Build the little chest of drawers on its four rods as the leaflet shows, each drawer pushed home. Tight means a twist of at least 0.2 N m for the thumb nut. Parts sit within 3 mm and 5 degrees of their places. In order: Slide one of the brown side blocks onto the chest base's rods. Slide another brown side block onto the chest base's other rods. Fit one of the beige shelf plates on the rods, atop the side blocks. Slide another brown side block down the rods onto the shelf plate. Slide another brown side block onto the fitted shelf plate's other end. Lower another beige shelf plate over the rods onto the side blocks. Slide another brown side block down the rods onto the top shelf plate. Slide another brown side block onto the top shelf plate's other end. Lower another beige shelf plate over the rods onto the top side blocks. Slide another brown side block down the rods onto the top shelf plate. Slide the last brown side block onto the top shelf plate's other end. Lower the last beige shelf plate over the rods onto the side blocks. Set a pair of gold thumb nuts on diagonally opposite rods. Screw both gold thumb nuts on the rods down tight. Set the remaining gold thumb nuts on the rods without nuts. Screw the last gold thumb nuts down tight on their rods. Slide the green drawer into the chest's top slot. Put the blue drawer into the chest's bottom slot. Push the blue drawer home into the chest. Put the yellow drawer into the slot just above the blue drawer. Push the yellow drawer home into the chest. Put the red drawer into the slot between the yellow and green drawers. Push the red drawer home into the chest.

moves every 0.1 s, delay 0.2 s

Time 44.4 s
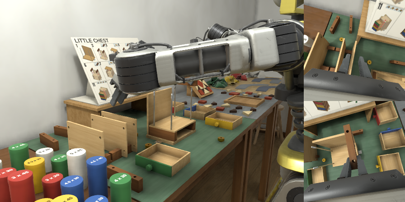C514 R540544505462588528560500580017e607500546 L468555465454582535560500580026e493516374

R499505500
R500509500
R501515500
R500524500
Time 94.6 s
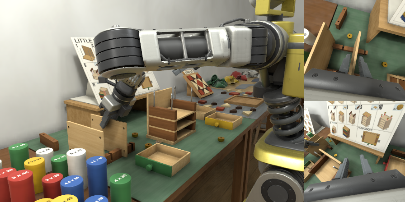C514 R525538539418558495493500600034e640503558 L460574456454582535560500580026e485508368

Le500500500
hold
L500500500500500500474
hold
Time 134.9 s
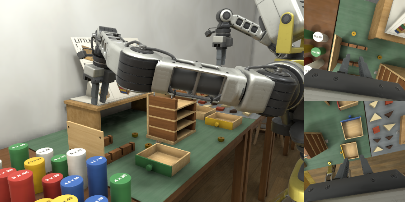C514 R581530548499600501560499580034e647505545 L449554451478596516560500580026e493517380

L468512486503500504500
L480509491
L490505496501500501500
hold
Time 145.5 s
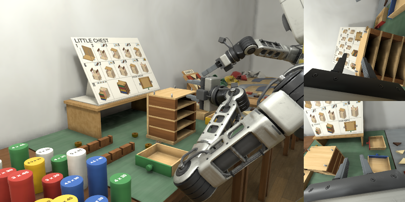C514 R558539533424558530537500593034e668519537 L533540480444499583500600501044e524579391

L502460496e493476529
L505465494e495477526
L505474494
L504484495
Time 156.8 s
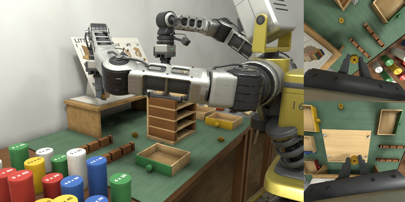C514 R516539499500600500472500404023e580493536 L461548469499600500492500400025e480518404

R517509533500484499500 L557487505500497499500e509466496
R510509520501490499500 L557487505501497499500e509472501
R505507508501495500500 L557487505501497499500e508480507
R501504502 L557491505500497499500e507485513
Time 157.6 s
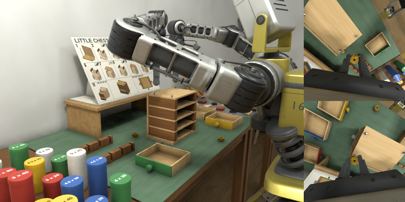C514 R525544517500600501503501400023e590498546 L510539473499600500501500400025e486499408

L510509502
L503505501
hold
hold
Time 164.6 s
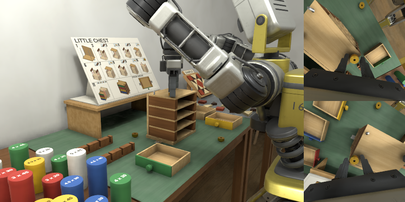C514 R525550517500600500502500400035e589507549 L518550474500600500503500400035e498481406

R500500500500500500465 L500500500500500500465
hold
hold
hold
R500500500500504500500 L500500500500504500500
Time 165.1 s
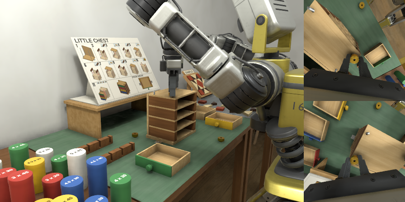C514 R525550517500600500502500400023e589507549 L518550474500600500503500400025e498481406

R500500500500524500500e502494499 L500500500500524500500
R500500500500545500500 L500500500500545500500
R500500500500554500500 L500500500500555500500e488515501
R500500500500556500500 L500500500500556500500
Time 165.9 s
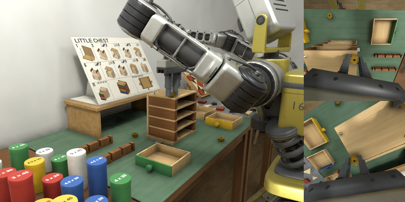C514 R525550516500600500407500462023e590501547 L518550474500600500407500462025e491491407

R500500500500556499500e503488495 L500501500500556500500
R500500500500557499500 L500501500500556500500
R500500500500557500500 L500501500500557500500e495511503
R500500500500556500500 L500501500500557500500
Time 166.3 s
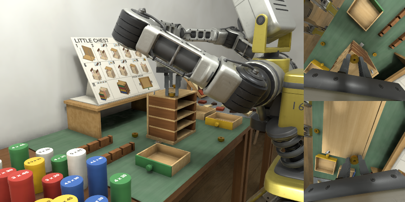C514 R525550516500600500407500536023e591497545 L518550474500600501406500535025e487497409

R501500500499556499500 L500501500500556500500
R501500500499556499500e503487493 L500501500500556500500e496512503
R501500500500556499500 L500501500500556500500
R501500500500556499500 L500501500500556500500
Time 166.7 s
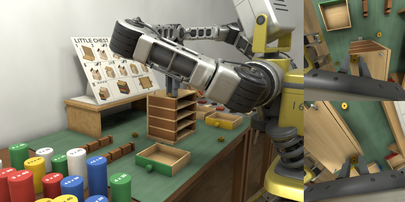C514 R525550516500600499476500597023e592492543 L518550474500600500476500597025e485502410

R501500500500556499500 L500501500500556500500e496512503
R501500500500556499500 L500501500500556500500
R501500500500557499500e501486489 L500501500500557500500e497510503
R500500499499557499500 L500501500500557500500
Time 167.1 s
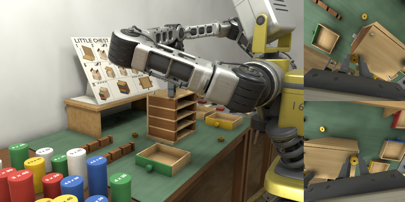C514 R525550517500600500548500587023e593486539 L518550474500600500548500588025e484508412

R500500499499556499500 L500501500500556500500
R500500499500552500500 L500501500501552500500e499509504
R500500500500532500500 L500501500501533500500
R500500500500507500512 L500501500500508500510
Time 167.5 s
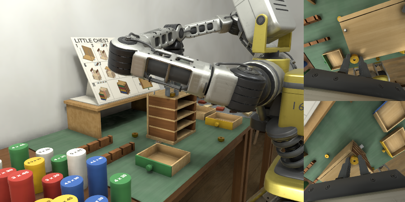C514 R525550517500600499598500521023e594481535 L518550474500600500598500522025e483512414

R500500499500478500500 L500501500500478500500
R500500500500455500500e499510509 L501500500500455500500e502491496
R500500501500445500500 L501499500500445500500
R500500500500444500500 L500500500500443500500
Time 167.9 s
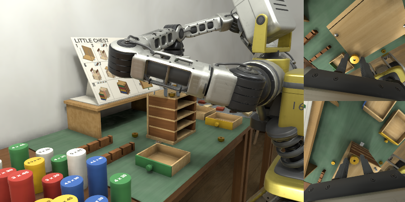C514 R525550516500600499596500527035e594482536 L518551474500600500596500527035e483511413

R500500500500444500500 L499500500500444500500e502488495
R500500500500444501500 L500500500500444500500
R500501500500444501500e499511508 L500500500500444500500
R500501500500444500500 L500500500500444500500e504487496
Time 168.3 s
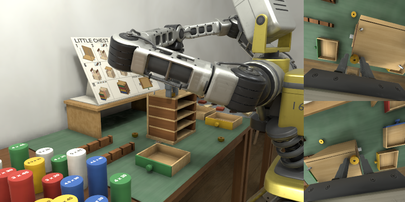C514 R525550516500600499543500590035e593488541 L518550474500600500543500590035e484506411

R500500500500444500500 L500499500500443500500
R500500500500444500500 L500500500500444500500
R500500500500444500500 L500500500500444500500e505487496
R500500500500444500500 L500500500500444500500
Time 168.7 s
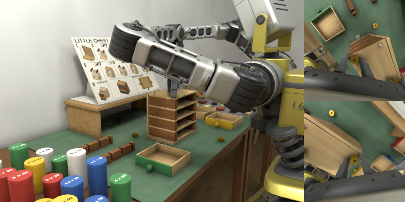C514 R525550516500600499460501592035e592494544 L518550474500600500460500591035e486501410

R500500500500444501500e499509504 L501500500500444500500e506486496
R500500500500444500500 L500500500500444500500
R500500500500443500500 L500499500500444500500
R500500500500443500500 L500500500500444500500e507486496
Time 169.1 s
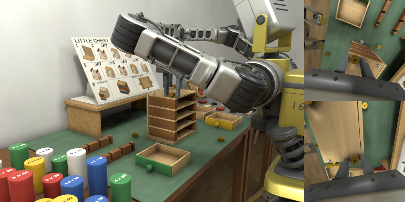C514 R525550517500600500405500530035e591498546 L518550474500600500405500530035e488495408

R500500500500444500500 L500500500500444500500
R500500500500444500500e498507503 L500500500500444500500e509484496
R500501500500444500500 L500500500501443500500
R500500500500444500500 L500500500501444500500
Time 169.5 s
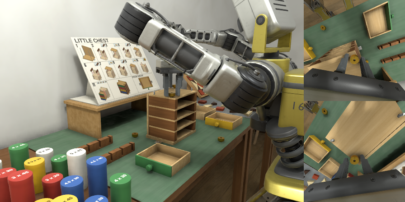C514 R525550516500600500415500447035e590503548 L519550474500600500415500447035e492489407

R500500500500444500500 L500500500500444500500e512485498
R500500500500448500500e500506502 L500500500500448499500
R500500500500468500500 L500499500500468500500
R500500500500489500500 L500499500500489500500
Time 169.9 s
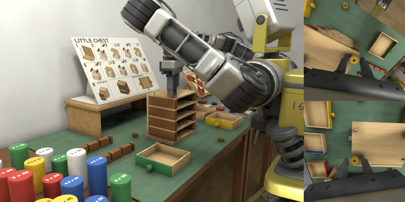C514 R525550516500600500483500401035e589507549 L518551474500600500484500401035e497482406

hold
hold
R500500500500500500500 L500500500500500500500
hold
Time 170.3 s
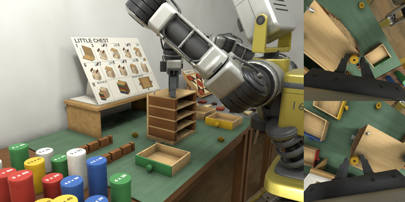C514 R525550517500600500502500400035e589507549 L518550474500600500503500400035e497481406

R500500500500500500465 L500500500500500500465
hold
hold
hold
R500500500500504500500 L500500500500504500500
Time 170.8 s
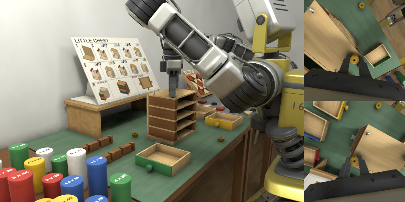C514 R525550517500600500502500400023e589507549 L518550474500600500503500400025e497481406

R500500500500524500500 L500501500500524500500
R500500500500545500500 L500501500500545500500e490512501
R500500500500554500500 L500501500500555500500
R500500500500556500500e502490497 L500501500500556500500
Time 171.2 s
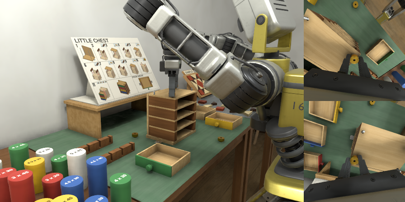C514 R525550516500600500467500405023e589506549 L518550474500600500468500405025e495484407

R500500500500556500500 L500501500500556500500
R500500500500556499500 L500501500500556500500e492514502
R500500500500557499500e502489496 L500501500500556500500
R500500500500557500500 L500501500500557500500
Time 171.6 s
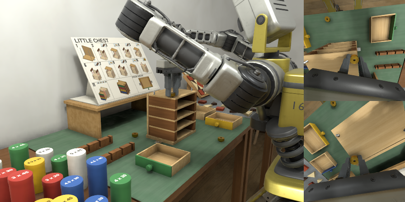C514 R525550516500600500407500462023e590502547 L518550474500600500408500462025e491491407

R500500500500556500500 L500501500500557500500
R500500500500556499500e502490495 L500501500500556500500e494513503
R500500500500556499500 L500501500500556500500
R500500500500556499500 L500501500500556500500
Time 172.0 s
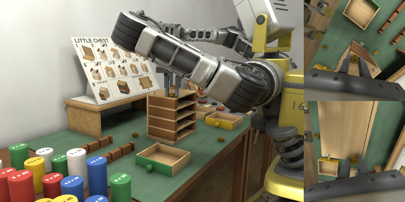C514 R525550516500600500411500546023e591497546 L518550474500600500411500545025e487497409

R501500500500556499500e503488494 L501501500500556500500e496511503
R501500500499556500500 L501501500500556500500
R501500500499557500500 L501501500500557500500
R501500500499557499500e501487492 L501501500500557500500e496511503
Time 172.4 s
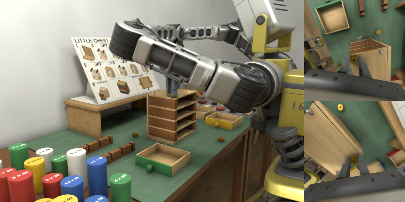C514 R525550516500600500476500597023e592492543 L518550474500600500475500597025e485503410

R501500500499556499500 L501501500500556500500
R501501500500556499500 L501501500500556500500
R501501500500556499500 L501501500500556500500e497511503
R501501499500556499500 L501501500500557500500
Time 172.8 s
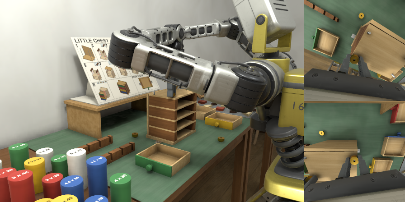C514 R525550517500600500558501582023e593487540 L518550474500600500557500582025e484508412

R500501499500556499500e500485487 L501501500500557500500
R500501499500552499500 L501501500500552500500
R500500499500532499500 L500501500500532500500
R500500499499507500512 L500501500500508500510
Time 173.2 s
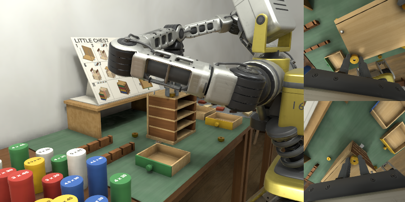C514 R525550517499600500599501512023e594481535 L518550474500600500599500513025e483513414

R500500499499478500500 L500501500500478500500e501493497
R500500500500455500500 L500501500500455500500
R500500501501445500500 L501500500500445500500
R500500501500444500500e498512509 L500500500500444500500e502488495
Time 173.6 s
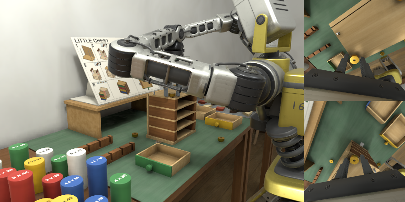C514 R525551516500600499593501537035e593483537 L518551474500600500593500537035e483511413

R500500500500444500500 L500499500500444500500
R500500500500444501500 L500499500500444500500
R500500500500444500500 L500500500500444500500e503488495
R500500500500444500500 L500500500500443500500
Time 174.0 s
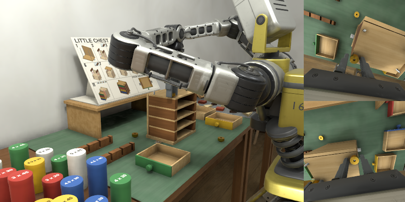C514 R525550516500600499533501594035e593489541 L518551474500600500533500594035e484507412

R500500500500444501500e499510506 L500500499500443500500
R500501500500444501500 L500500500500444500500
R500500500500444500500 L500500500500444500500e505486496
R500500500500444500500 L500500500500444500500
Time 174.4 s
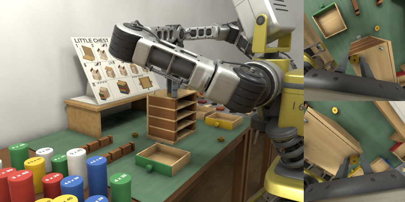C514 R525551516500600499451500587035e592494544 L518551474500600500450500587035e486502410

R500500500500444500500 L500500500500444500500
R500501500500444500500e498509504 L500500500500444500500e506487497
R500500500500444500500 L500500500500444500500
R500500500500443500500 L500500500500444500500e508485496
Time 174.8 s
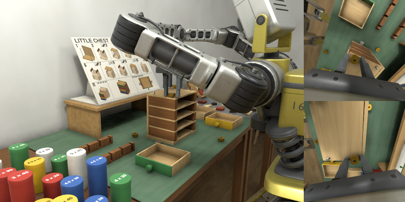C514 R525551517500600500402500520035e591499546 L518551474500600500402500519035e488496409

R500500500500443500500 L500500500500444500500
R500500500500444501500e499508503 L500499500501444500500
R500500500500444501500 L500499500501444500500
R500500500500444500500 L500500500500444500500e510484498
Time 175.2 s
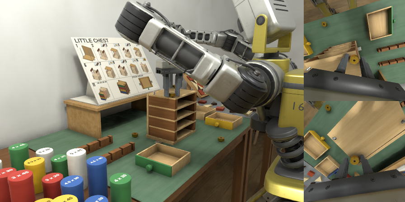C514 R525551517500600500421500439035e590503548 L518551474500600500421500438035e492489407

R500500500500444500500 L500500500500444499500
R500500500500448500500 L500500500500448500500e512485498
R500500500500468500500 L500500500500467500500
R500500500500489500465 L500500501500488500465
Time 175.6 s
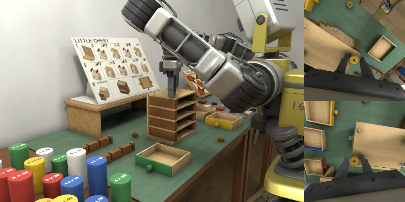C514 R525551517500600500498500400035e589507549 L518551474500600500498500400035e496483406

L500500500
hold
R500500500500500500500
hold
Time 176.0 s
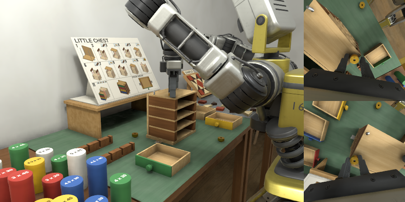C514 R525550517500600499502499400023e589508549 L518551474500600500503500400029e497482407

hold
R500501500500504500500 L500500500500504500500
R500501500500524500500e501494499 L500500500500524500500
R500501500500545499500 L500500500500545500500
